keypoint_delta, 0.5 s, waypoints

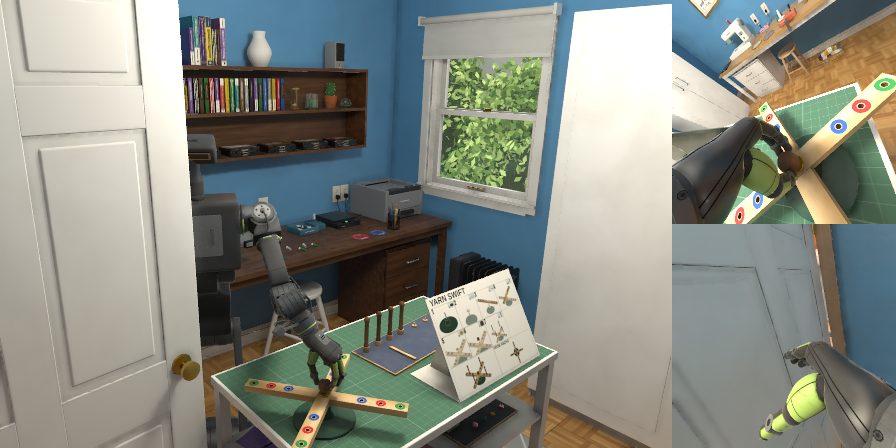R -653 351 1290, 67 50 -55, -47 -29 -83, 96, tips 15 -12 123, 21 106 124, 4 106 125, -13 107 122, -28 104 102. L -21 772 1201, 0 100 0, -91 -1 40, 26, tips 15 -26 124, 24 -66 125, 6 -67 125, -10 -43 56, -22 -41 51. Base. Camera 886, 0 27 96, 100 -1 0

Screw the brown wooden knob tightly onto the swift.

R500500500500500499500500500 L500505499511501495485501506t502477493i498511497m499511496r500500500l500500500 B500500500
